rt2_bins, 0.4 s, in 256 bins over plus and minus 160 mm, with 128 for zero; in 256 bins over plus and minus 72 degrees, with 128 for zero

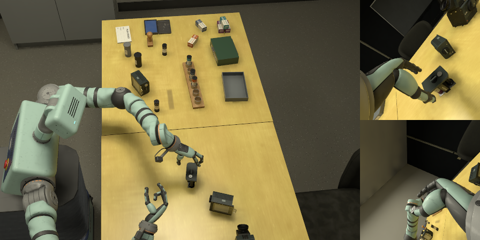R 571 -281 1002, -22 85 48, 97 24 2, 18, tips 13 18 105, 13 61 106, 6 36 62. L 722 -110 856, 12 -3 -99, -97 20 -13, 69, tips 13 1 105, 17 -79 107, 4 -83 106. Camera 565 -933 2258, 8 59 -80, 99 -11 2

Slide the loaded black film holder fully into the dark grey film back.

0 128 128 128 128 128 128 198 128 128 128 128 128 128 128 128 128 135 114 115 129 128 128 23 128 128 128 128 128 128 128 128 128
